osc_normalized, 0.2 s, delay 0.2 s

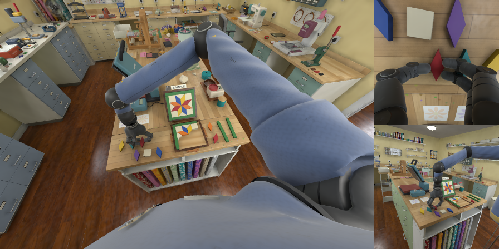R 582 179 13, 0 0 -100, 5 100 0, 22, tips 0 -24 159, 15 21 160, -15 21 160. Base. Head -12 52. Camera 130 -18 720, 59 -13 -80, -22 -98 0

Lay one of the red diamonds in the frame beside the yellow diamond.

[0.001, -0.035, 0.091, 0.002, -0.001, 0.042, 0.90, 0.000, 0.000, 0.000, 0.000, 0.000, 0.000, 0.000, 0.000, 0.000, 0.000, 0.000, 0.000, 0.000, 0.000]
